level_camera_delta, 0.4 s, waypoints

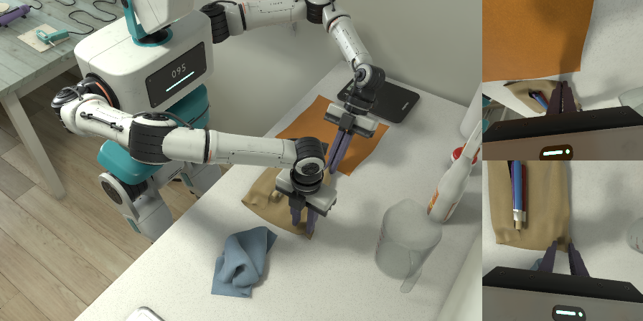R 127 896 610, 5 100 6, 79 0 -61, 28. L 220 902 794, -33 83 -44, 80 0 -60, 4. Base. Camera 1837, -2 74 68, 100 3 0

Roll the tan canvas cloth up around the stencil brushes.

R474474525500500498528 L500500500500500500499 B500500500
